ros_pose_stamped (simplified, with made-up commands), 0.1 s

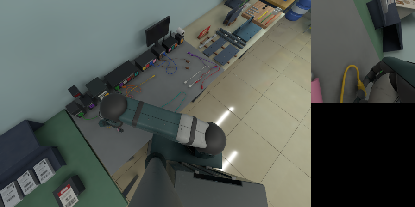R 149 580 8, 46 24 -86, -46 89 0, 2, tips 19 34 107, 19 57 108, 6 45 62. Base. Head 9 69. Camera -5 181 903, 36 5 -93, 15 -99 0
pose: {position: {x: 0.1491, y: 0.5801, z: 0.0076}, orientation: {x: -0.226, y: 0.936, z: 0.063, w: 0.262}}
gripper: {position: 0.0018}
thumb: {thumb_x: 0.0187, thumb_y: 0.0342, thumb_z: 0.1070}
index: {index_x: 0.0185, index_y: 0.0568, index_z: 0.1076}
middle: {middle_x: 0.0063, middle_y: 0.0453, middle_z: 0.0622}
base: {forward: 0.0000, left: 0.0000, turn_left: 0.000}
head: {pan: 0.149, tilt: 1.200}

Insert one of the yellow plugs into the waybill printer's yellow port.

pose: {position: {x: 0.1594, y: 0.5851, z: 0.0016}, orientation: {x: -0.234, y: 0.928, z: 0.071, w: 0.281}}
gripper: {position: 0.0000}
thumb: {thumb_x: 0.0189, thumb_y: 0.0395, thumb_z: 0.1047}
index: {index_x: 0.0195, index_y: 0.0514, index_z: 0.1045}
middle: {middle_x: 0.0063, middle_y: 0.0445, middle_z: 0.0627}
